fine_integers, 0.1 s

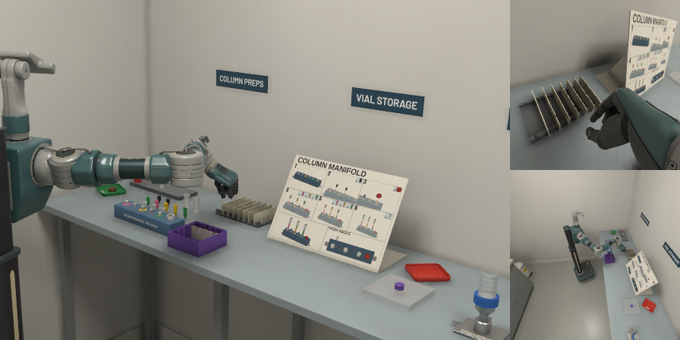R 541 -479 952, 33 9 -94, 22 -98 -1, 2, tips 15 34 124, 16 59 125, 6 44 73, -10 40 66, -22 39 60. Base. Camera -1467 -1203 1633, 92 29 -27, 30 -95 3
54141,-47871,95165,-30281,-3270,-5315,236,1463,3399,12423,1568,5898,12537,634,4370,7334,-960,4006,6564,-2152,3900,5971,0,0,0

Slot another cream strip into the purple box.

59055,-48034,95036,-30874,589,-5414,256,1463,3337,12447,1556,5886,12535,632,4375,7438,-963,4020,6575,-2103,3901,5887,-11,20,-4
